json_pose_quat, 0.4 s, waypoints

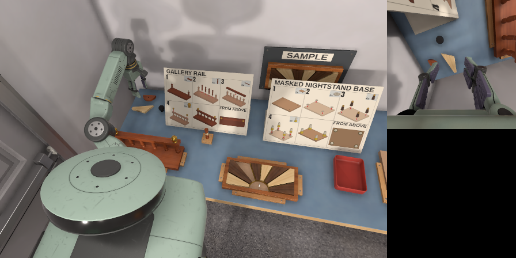R 765 235 191, -1 -1 -100, -93 38 0, 56. Base. Camera -42 -269 1047, 56 19 -81, 17 -98 -12
{"arm": {"position": [0.765, 0.235, 0.191], "rotation": [0.007, 0.558, -0.830, 0.004], "gripper": 0.056}, "base": [0.000, 0.000, 0.000]}

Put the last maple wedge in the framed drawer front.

{"arm": {"position": [0.792, 0.285, 0.099], "rotation": [0.001, 0.613, -0.790, -0.001]}}
